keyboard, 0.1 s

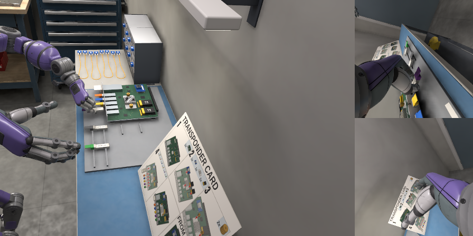R -195 401 453, 72 27 65, 57 30 -76, 96, tips 15 -12 123, 21 106 124, 4 106 125, -13 107 122. L -282 775 1005, 62 76 17, -27 0 96, 5, tips 15 -33 124, 15 -61 125, 7 -45 63, -10 -42 57. Base. Camera 815, 7 61 79, 99 -11 0

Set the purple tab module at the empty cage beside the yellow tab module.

L> d1 w2 x5
